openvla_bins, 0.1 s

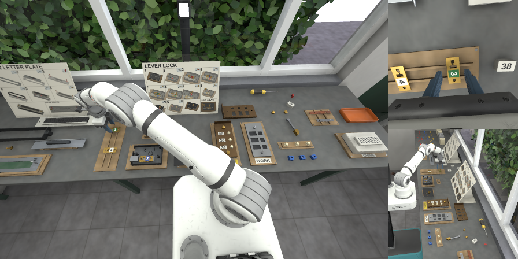R -464 -16 835, -1 53 85, -5 -84 53, 45. Base. Camera 742, 0 -54 -84

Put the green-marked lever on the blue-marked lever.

128 130 132 128 128 128 105 128 128 128
